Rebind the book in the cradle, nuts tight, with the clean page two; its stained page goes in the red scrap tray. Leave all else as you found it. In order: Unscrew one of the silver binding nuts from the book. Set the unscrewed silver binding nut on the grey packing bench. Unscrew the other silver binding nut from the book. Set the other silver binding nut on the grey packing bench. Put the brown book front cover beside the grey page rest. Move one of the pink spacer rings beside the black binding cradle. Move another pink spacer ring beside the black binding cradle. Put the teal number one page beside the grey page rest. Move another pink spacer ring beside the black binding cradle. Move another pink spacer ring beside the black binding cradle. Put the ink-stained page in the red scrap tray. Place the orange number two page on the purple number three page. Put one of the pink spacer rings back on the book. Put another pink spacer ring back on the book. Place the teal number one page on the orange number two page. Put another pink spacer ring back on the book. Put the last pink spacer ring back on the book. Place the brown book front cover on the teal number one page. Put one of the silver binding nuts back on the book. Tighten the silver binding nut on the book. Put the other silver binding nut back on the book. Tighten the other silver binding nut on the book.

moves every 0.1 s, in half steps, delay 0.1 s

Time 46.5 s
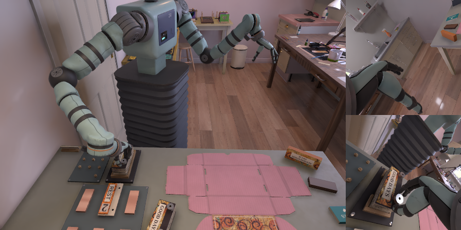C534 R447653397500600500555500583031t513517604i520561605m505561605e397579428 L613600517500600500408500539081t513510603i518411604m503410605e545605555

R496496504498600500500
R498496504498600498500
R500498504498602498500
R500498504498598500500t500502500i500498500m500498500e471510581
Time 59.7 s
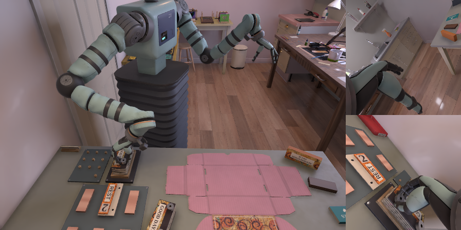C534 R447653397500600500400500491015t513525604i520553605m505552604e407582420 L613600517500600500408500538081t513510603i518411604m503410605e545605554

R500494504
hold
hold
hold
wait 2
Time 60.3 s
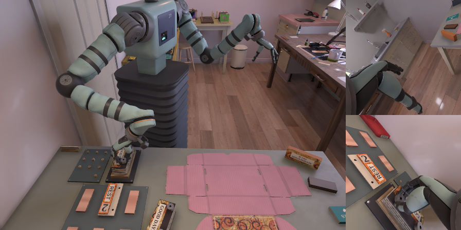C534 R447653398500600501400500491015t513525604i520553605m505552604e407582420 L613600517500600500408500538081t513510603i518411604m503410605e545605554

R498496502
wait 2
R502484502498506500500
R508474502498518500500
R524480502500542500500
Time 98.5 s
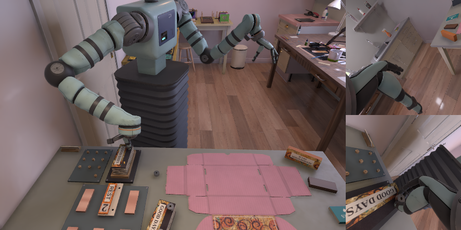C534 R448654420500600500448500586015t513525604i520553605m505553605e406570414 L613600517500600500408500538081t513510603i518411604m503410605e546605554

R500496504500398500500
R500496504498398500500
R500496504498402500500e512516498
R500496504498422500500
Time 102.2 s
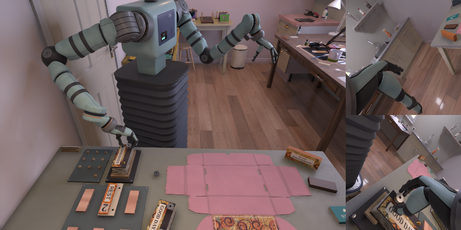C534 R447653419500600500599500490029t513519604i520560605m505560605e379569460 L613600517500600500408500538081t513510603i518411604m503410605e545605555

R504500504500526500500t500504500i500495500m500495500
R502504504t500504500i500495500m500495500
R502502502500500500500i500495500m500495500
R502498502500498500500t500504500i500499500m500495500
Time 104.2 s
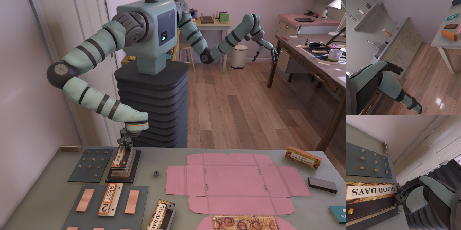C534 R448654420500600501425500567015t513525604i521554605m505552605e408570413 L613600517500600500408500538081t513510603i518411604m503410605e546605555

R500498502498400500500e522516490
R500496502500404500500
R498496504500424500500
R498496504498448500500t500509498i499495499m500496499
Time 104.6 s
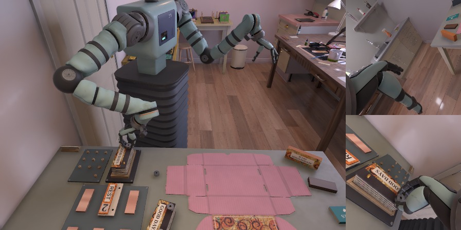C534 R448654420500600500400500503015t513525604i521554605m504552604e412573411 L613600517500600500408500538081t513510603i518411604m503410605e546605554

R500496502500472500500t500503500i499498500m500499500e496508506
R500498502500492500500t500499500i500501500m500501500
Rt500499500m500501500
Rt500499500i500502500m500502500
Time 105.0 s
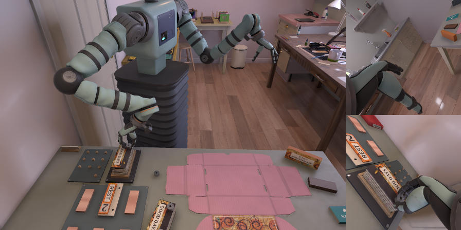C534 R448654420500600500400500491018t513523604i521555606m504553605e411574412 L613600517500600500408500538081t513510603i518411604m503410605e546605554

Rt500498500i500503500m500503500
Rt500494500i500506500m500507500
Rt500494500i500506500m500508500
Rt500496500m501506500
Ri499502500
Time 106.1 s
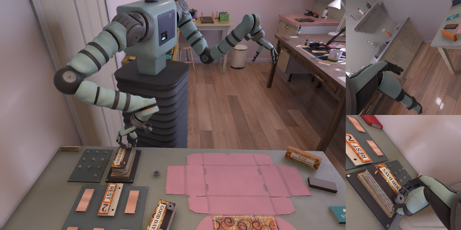C534 R448654420500600500400500497032t513517605i520562606m505562605e411574412 L613600517500600500408500538081t513510603i518411604m503410605e546605554

R500496502500568500500
R498494502500588500500e490486502
R498494502500596500500
R498494502500600500500
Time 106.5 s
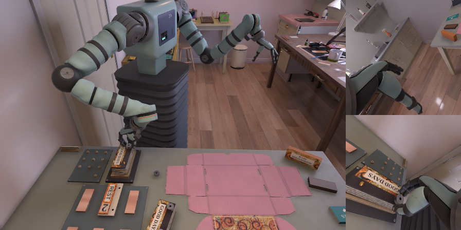C534 R448654420500600500416500555032t513517605i520562606m505562605e410570412 L613600517500600500408500539081t513510603i518411604m503410605e546605554

R500496502500600500500e468488519
R500496502500598498500
R498496502500598498500
R498496502500598500500
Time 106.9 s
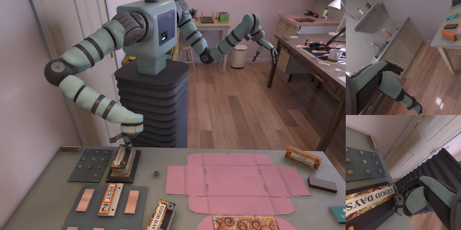C534 R448653420500600500478500598032t513517605i520562606m505562605e401568417 L613600517500600500408500539081t513510603i518411604m503410605e546605554

R498498502500596500500e447502555
R498498502500596500500
R498498502500598500500
R498498502498598498500
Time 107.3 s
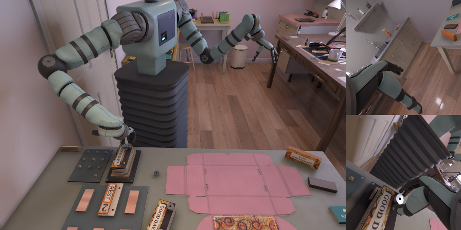C534 R448653419499600501551500586032t513517605i520562606m505562605e390568430 L613600517500600500408500538081t513510603i518411604m503410605e546605554

R498498504498598498500
R498498504500598500500
R500498504500598500500
R500498504498594500500t500502500i500497500m500498500
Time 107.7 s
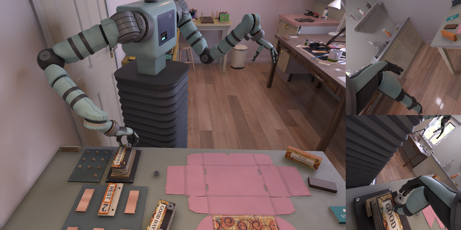C534 R448653419499600501596500528032t513517605i520562606m505562605e382568448 L613600517500600500408500538081t513510603i518411604m503410605e546605554

R502496504498574498500t500504500m500499500
R504498506498550498500t500508498i500496499m500497499e491508550
R504500504498526500500t500504500i500495500m500496500
R502502504500508500500t500504500i500495500m500491500
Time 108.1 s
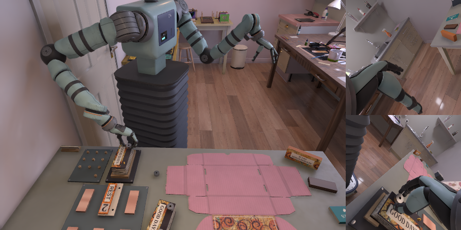C534 R448653419500600500599500487023t513523604i520558605m505559605e379568459 L613600517500600500408500539081t513510603i518411604m503410605e545605555

Rt500501501i500496500m500494501
R500500502500496500500t500503501i500500499
R500498502500480500500t500501500i500501500m500501500
R500498502500460500500t500504499i500497500m500498499
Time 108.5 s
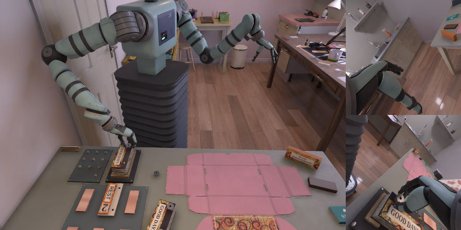C534 R448654420500600500600500492019t513524605i520556605m505554606e379568457 L613600517500600500408500538081t513510603i518411604m503410605e545605555

R500498502498432500500t500508497i499493499m500495498
R502498502498410500500t500509497i499492498m500494498
R502496500500402500500m500494498
R502496500502402502500t501508498m500496499
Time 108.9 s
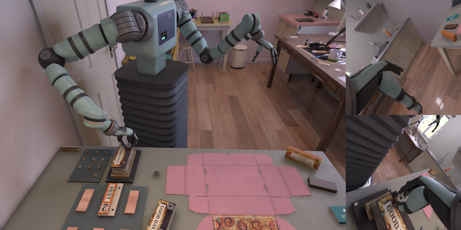C534 R448654420501600500586500551016t513525604i520554605m505553605e384568443 L613600517500600500408500539081t513510603i518411604m503410605e545605555

R502496502500402502500t501509497m500496498
R502496502500402500500t501511497m500495498
R500496502500400500500
R500496502500400502500i499494498
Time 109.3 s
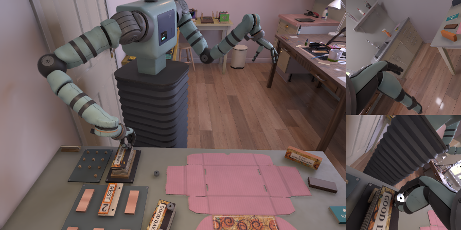C534 R448654420501600500528499596015t513525604i520554605m505553605e394568426 L613600517500600500408500539081t513510603i518411604m503410605e545605555

R502496502498400502500
R502496502498400500500
R500496504500402500500e543510465
R498496504500402502500
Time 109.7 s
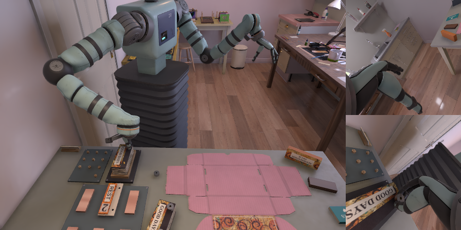C534 R448654420501600500454500589015t514525604i520554605m505553605e405569415 L613600517500600500408500538081t513510603i518411604m503410605e545605555

R500498504498402502500
R500496502498402500500
R500496502500402500500e518516492
R498496504500406500500
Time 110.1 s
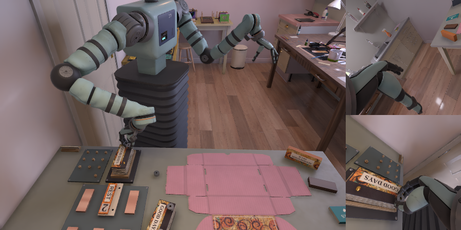C534 R448654420500600500405500532015t513525604i520554605m505553605e411571411 L613600517500600500408500538081t513510603i518411604m503410605e546605554

R498498504500426500500
R500496502500448500500t500509498i499495499m500497499
R500496502498474500500t500503500i500498500m500499500
R498496504498492500500t500499500i500501500m500501500
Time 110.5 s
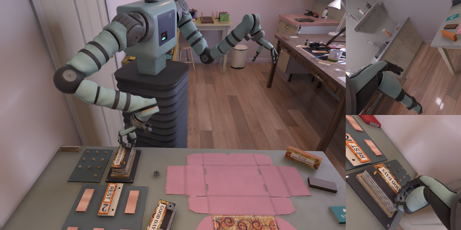C534 R448654420500600500400500491016t513525604i520554605m505553605e412573411 L613600517500600500408500538081t513510603i518411604m503410605e546605554

R498498504500500500500t500499500i500501500m500501500
Rt500498500i500502500m500502500
Rt500498500i500502500m500503500
Rt500494500i500506500m500507500
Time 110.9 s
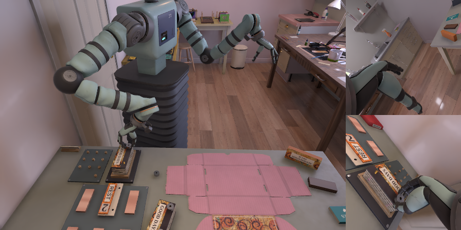C534 R448654420500600500400500491020t513523605i520556605m505555605e412573411 L613600517500600500408500538081t513510603i518411604m503410605e546605554

Ri500505500
hold
Rt499498500m500502500
R500496502
hold
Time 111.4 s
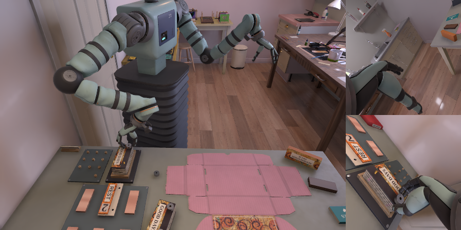C534 R448654420500600500400500491031t513517605i520561605m505561605e412573411 L613600517500600500408500538081t513510603i518411604m503410605e546605554

hold
R500498502500518500500e498504504
R498496502500542500500
R498496502500568500500
R500496502500588500500e492486500
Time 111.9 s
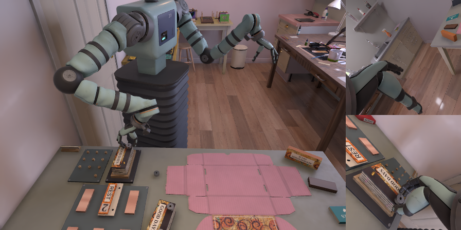C534 R448654420500600500401500513032t513517605i520561605m505562605e412572411 L613600517500600500408500539081t513510603i518411604m503410605e545605555

R502494502500598500500
R500494502500600500500e474486514
R498494502500598500500
R498496502500598500500
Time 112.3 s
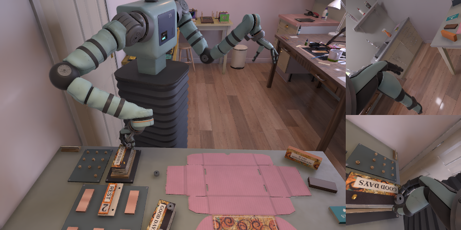C534 R448653420500600500436500577032t512517605i520561605m505562605e406568413 L613600517500600500408500539081t513510603i518411604m503410605e545605555

R498496502500598498500e453494537
R498496502498598498500
R498498502500598500500
R498498502500598500500
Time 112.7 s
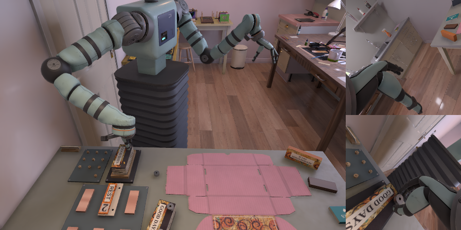C534 R448653419500600500506500600032t512517605i520561605m505562605e396567423 L613600517500600500408500538081t513510603i518411604m503410605e546605554

R498498504500598500500
R498498504500598500500
R498498504498598498500
R498498504498594498500t500503500i500498500m500497500
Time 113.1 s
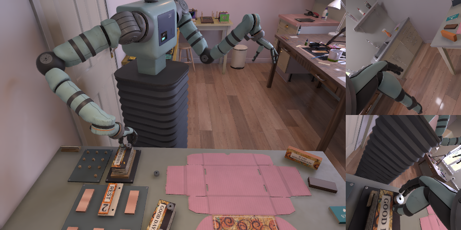C534 R448653419500600501573500568032t512517605i520561605m505562605e385567439 L613600517500600500408500539081t513510603i518411604m503410605e546605554

R500498504498576500500t500505500m500498500
R502498504500552500500t500503500i500498500
R502500502500526498500t500505500i500495500m500495500
R502504502t500505500i500495500
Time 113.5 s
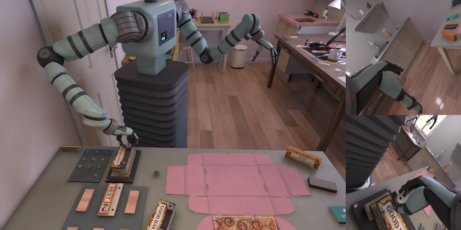C534 R448653419500600500597500524026t513521605i520559605m505559605e381567449 L613600517500600500408500538081t513510603i518411604m503410605e546605554

Ri500495500m500495500
R502498502500496500500t500504500i500494500m500495500
R500496502500480500500t500502500i499499500m500499500
R500498502498460500500t500507498i499497499m500498499
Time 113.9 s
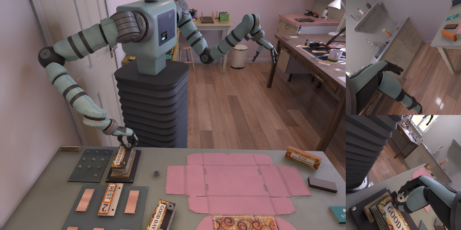C534 R448654419500600500597499525018t513524605i521554606m505555606e382568448 L613600517500600500408500539081t513510603i518411604m503410605e546605554

R500498502498432500500t501513496i499495498m500496498
R502498502500410502500t501514495i499494497m500494497
R504496502500402502500t501514496i499493498m500493498
R504496502500400500500t500513496m500493498
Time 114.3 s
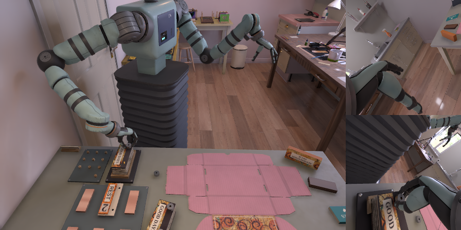C534 R448654420500600499569500572015t513526604i520554605m505554605e388568434 L613600517500600500408500538081t513510603i518411604m503410605e546605554

R502496502500400500500
R500496502500398502500
R500496502500398502500
R500496504500398502500
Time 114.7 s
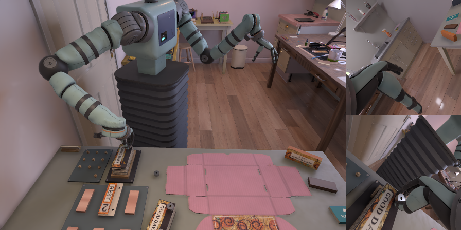C534 R448654419501600500500500600015t513526604i520554605m505554605e400568419 L613600517500600500408500538081t513510603i518411604m503410605e546605554

R500496504500400502500e549510461
R500496502500400500500
R500496502500400500500
R500496504498400500500
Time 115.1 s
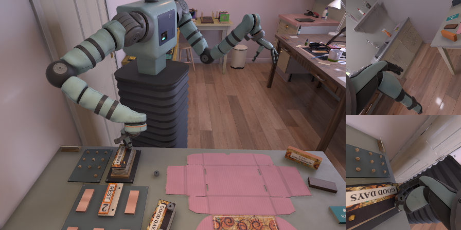C534 R448654419501600500431500573015t513526604i520553605m505554605e409570412 L613600517500600500408500538081t513510603i518411604m503410605e546605554

R500496504498400500500e520518492
R498496504500404500500
R498498504500424500500
R500496502498450500500
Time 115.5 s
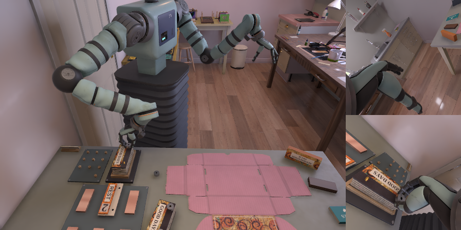C534 R448654420500600500400500508015t513526604i520553605m505554605e412572411 L613600517500600500408500538081t513510603i518411604m503410605e546605554

R498494502498474500500
R498492504
hold
hold
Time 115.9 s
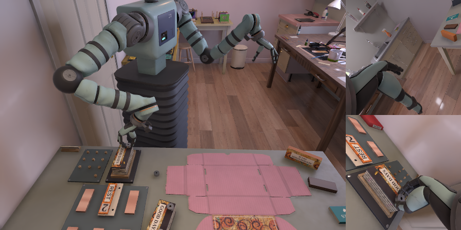C534 R448653420500600500400500490015t513526604i520553605m505554605e412572411 L613600517500600500408500538081t513510603i518411604m503410605e546605554

hold
R504482502500506500500
R512472502502516502500e510486488
R534480501502542502500e528498483
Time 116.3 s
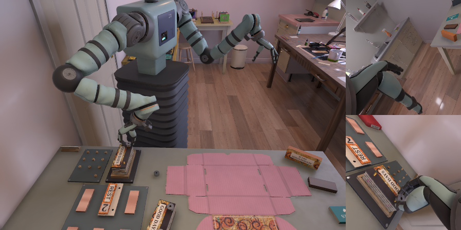C534 R449650420500600500400500496015t513526604i520553605m505554605e413570409 L613600517500600500408500538081t513510603i518411604m503410605e546605554

R556490499500570500500e540510481
R566496497500588500500e536514485
R564496497500594500500e526512490
R560498499500596500500e514514498
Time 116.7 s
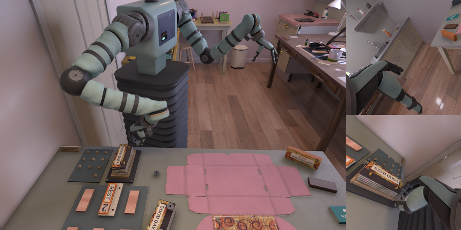C534 R463650419499600500416499555015t513526604i520553605m505554605e421573406 L613600517500600500408500539081t513510603i518411604m503410605e546605555

R558504501500596498500
R558516501498594498500
R556532499498592500500
R544556499500582500500
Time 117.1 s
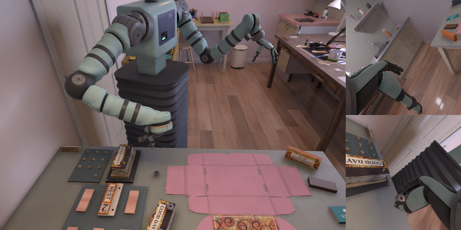C534 R476654418499600500474499596015t513526604i520553605m505554605e422579408 L613600517500600500408500539081t513510603i518411604m503410605e545605555

R528576501500566498500
R512572502498538498500
R502556504m499492496
R498532504498502498500
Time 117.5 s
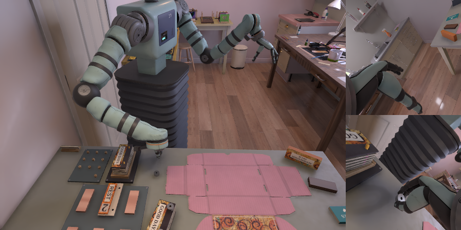C534 R480669418499600501505499600015t513526604i520553605m505554605e423590414 L613600517500600500408500538081t513510603i518411604m503410605e546605555

R498512502t500510497i499496499m500494498
R498502502t500503499i500499500m501498500
Rt500499500i500501500m501501501
Rt500499500i500501500m500501500
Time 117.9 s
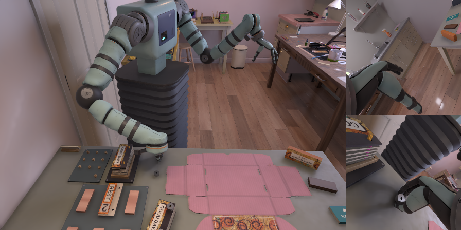C534 R480671418500600501505499600017t513525604i520554605m506555606e423591415 L613600517500600500408500538081t513510603i518411604m503410605e545605555

Rt500499500i500502500m500502500
Rt500498500i500503500m500503500
Rt500494500i500506500m500506500
Rt500492500i500507500m500507500
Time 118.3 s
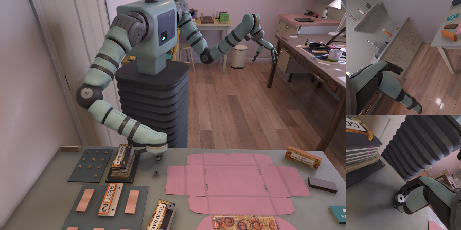C534 R480671418500600501505499600023t513522605i520558605m506558606e423591415 L613600517500600500408500539081t513510603i518411604m503410605e545605554

hold
hold
hold
Rm500500499
hold
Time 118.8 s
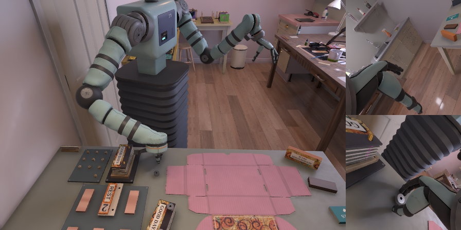C534 R480671418500600501505499600035t512516604i520563605m506563605e423591415 L613600517500600500408500539081t513510603i518411604m503410605e545605554

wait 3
R498482504
R498464504498502500500t500497500i500503500m500502500
R496440502498512500500t500492500i500508500m500508500e472466491
R486422498500528500500t500486500i500514500m500513500e452450495
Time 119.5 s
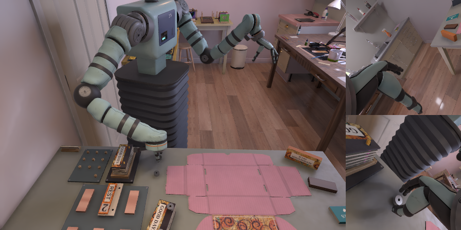C534 R480666418500600500507500600037t512515604i520564605m506564605e419586414 L613600517500600500408500538081t513510603i518411604m503410605e545605554

R462422493500552500500t500486500i500514500m500514500e424434511
R442434489502574500500e401430536
R430458485502588500500e397448564
R424478483500594500500e400462584
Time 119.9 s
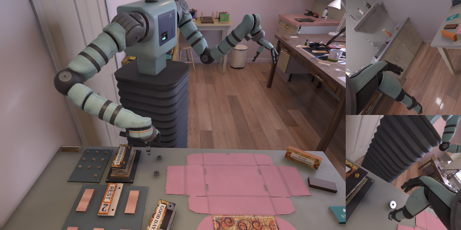C534 R471651416500600500549500587066t512500605i520579606m506579605e400573421 L613600517500600500408500539081t513510603i518411604m503410605e545605555

R424490483498596500500
R424496483498596500500
R422498481500590500500
R424498481500582500500e454494601
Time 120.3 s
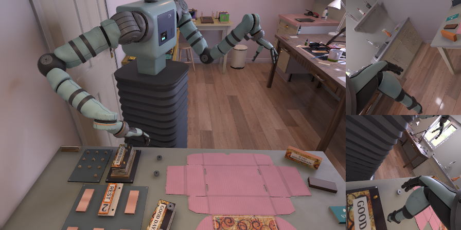C534 R454649412500600500594500534068t512499604i520579606m506580605e384568442 L613600517500600500408500538081t513510603i518411604m503410605e546605554

R440504487498560500500e472514590
R462508493498534500500e489526566
R480506498500516500500
hold
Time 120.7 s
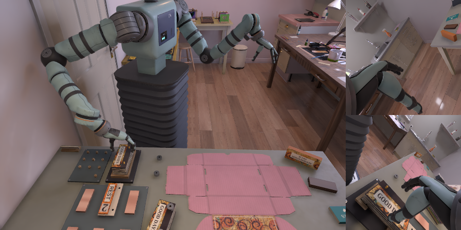C534 R443651409500600500600500496068t512499604i520579606m506580605e380571456 L613600517500600500408500538081t513510603i518411604m503410605e546605554

hold
hold
hold
hold
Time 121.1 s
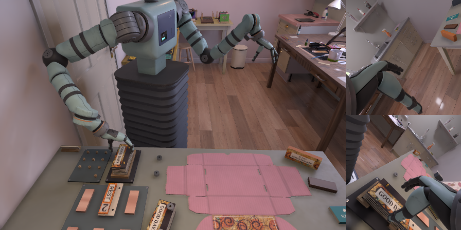C534 R443651409500600500600500495068t512499604i520579606m506580605e380571456 L613600517500600500408500539081t513510603i518411604m503410605e546605554

R502496502
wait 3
Re504518516
Re511548540
Re523570554
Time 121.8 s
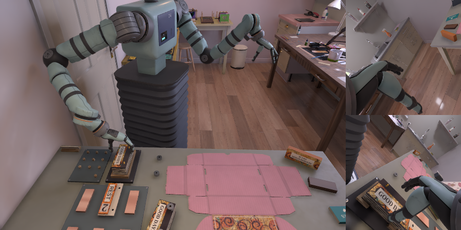C534 R443651409500600500600500495068t512499604i520579606m506580605e382576460 L613600517500600500408500539081t513510603i518411604m503410605e546605555

Re531576557
Re541576551
Re547574545
Re537552531
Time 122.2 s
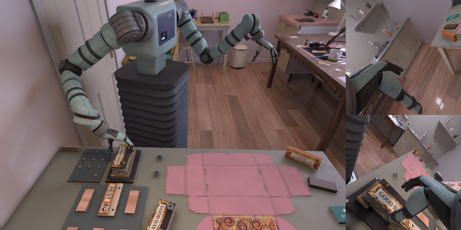C534 R443651409500600500600500495068t512499604i520580606m506580605e390592472 L613600517500600500408500538081t513510603i518411604m503410605e546605555

hold
hold
hold
R500504502
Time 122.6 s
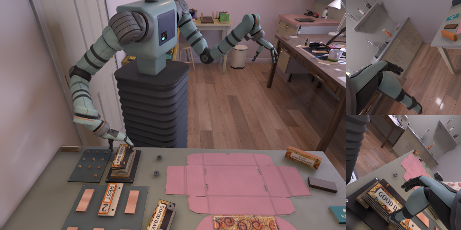C534 R443651409500600500600500495068t512499604i520580606m506580605e392595473 L613600517500600500408500538081t513510603i518411604m503410605e546605554

R500512502
R502514500498500500500
R502514500
R500514502
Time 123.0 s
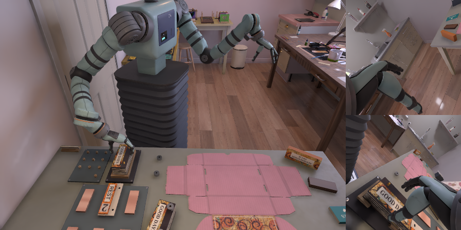C534 R443654409500600500600500495068t512499604i520580606m506580605e394597473 L613600517500600500408500539081t513510603i518411604m503410605e546605554

R500514502
R500510502
R500504502
R500500502
